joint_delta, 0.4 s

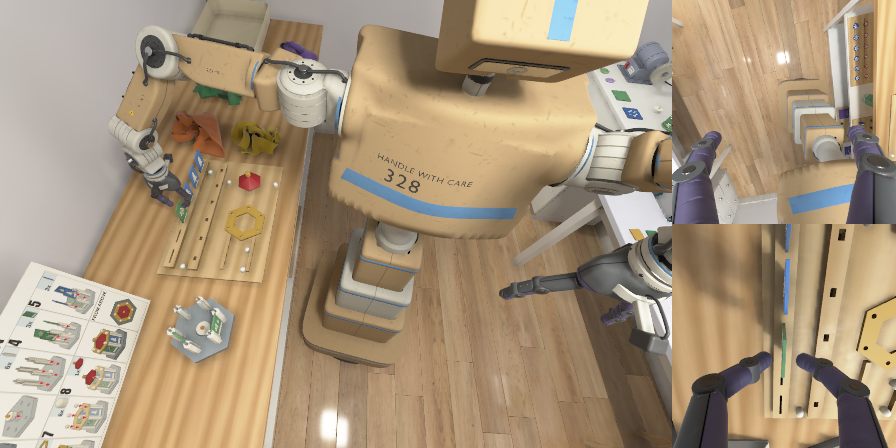R joints 82 101 -136 77 -37 12 -29, 70 -678 104, 0 1 -100, -17 99 1, 24, tips 0 -20 146, 0 20 146. L joints 147 23 -103 110 -83 52 -97, 294 183 533, 0 0 -100, 0 -100 0, 126, tips 0 75 146, 0 -74 147. Torso joints 661. Base. Camera 506 -143 972, -50 -4 -86, -23 97 8

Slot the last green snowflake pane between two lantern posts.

R447461463492595514553501t500500500i500500500 L502500501500499502500500 T499 B500500500
